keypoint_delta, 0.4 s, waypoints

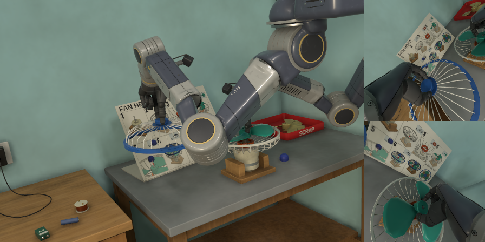R 168 373 1233, 3 100 4, -34 -3 94, 22, tips 16 21 124, 15 70 125, 7 45 62, -10 43 56, -22 42 51. L -94 271 1090, 0 100 0, 15 0 -99, 33, tips 16 -22 124, 24 -71 126, 6 -71 125, -10 -43 56, -22 -42 51. Base. Camera 541, -3 25 97, 99 12 0

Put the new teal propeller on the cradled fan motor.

R501509500494500515505501486t502526493i503474492m500499501r500500500l500500500 L500499500498501515503501485t503462485i497521494m500519492r500500500l500500500 B500500500
